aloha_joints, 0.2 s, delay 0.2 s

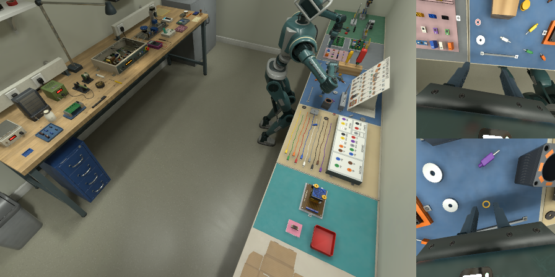R joints 62 54 -89 132 60 -92 94, 306 -206 832, 4 -13 -99, -26 -96 11, 34. L joints 87 69 -81 125 92 -95 34, 363 270 983, 1 0 -100, -39 -92 0, 69. Torso joints 391. Base. Camera -269 -1799 2003, -15 62 -77, 98 21 -3
[1.512, 1.197, -1.414, 2.189, 1.610, -1.659, 0.595, 0.63, 1.087, 0.945, -1.561, 2.307, 1.044, -1.600, 1.644, 0.31, 0.391, 0.000, 0.000, 0.000]

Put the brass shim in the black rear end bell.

[1.512, 1.197, -1.414, 2.189, 1.609, -1.659, 0.596, 0.63, 1.061, 1.039, -1.541, 2.366, 0.997, -1.487, 1.618, 0.31, 0.391, 0.000, 0.000, 0.000]
